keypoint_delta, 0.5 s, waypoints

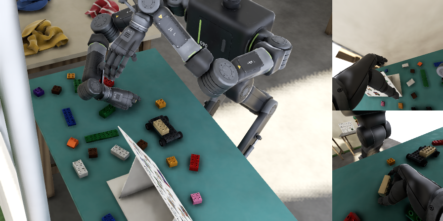R -48 1318 1450, 21 70 68, 95 0 -30, 52, tips 14 1 125, 15 92 125, 6 44 74, -10 41 66, -22 39 59. L -66 944 1181, 1 100 0, 68 -1 73, 96, tips 15 12 123, 21 -106 124, 4 -106 125, -13 -107 122, -28 -104 102. Base. Camera 1341, 6 69 72, 100 -8 0

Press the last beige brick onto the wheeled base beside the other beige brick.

R500503500511500496488500503t500507500i500489500m500500500r500500500l501500500 L500500500500500501500500501 B500500500
